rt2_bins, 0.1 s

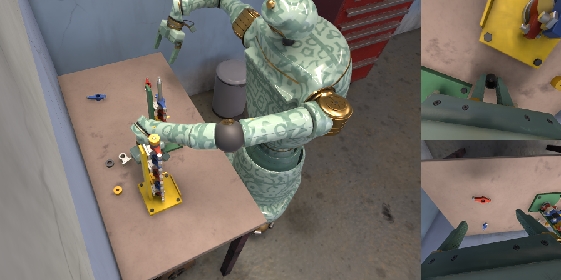R 400 -402 178, 42 9 -90, -20 98 0, 106. L 612 -10 15, 0 0 -100, 98 22 0, 22. Base. Camera 759 621 1018, -32 -51 -80, -90 44 8

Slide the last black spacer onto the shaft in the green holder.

0 128 128 128 128 128 128 9 125 129 133 128 128 131 253 128 128 128
